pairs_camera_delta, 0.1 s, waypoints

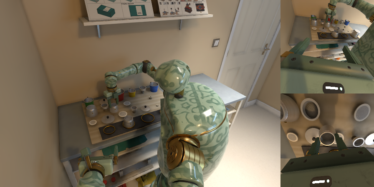R -190 78 1139, 0 84 54, 76 -35 54, 49. L -160 234 656, -7 -24 97, 100 -6 6, 110. Base. Camera 1637, 0 -85 -53

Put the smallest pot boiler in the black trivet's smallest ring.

R: position x=-3 y=+23 z=-47 rotation rx=-0.3 ry=-0.1 rz=+0.1 grip=-10 | L: position x=+0 y=+0 z=+0 rotation rx=+0.5 ry=+0.1 rz=-0.5 | base forward=+0 left=+0 turn_left=+0.0
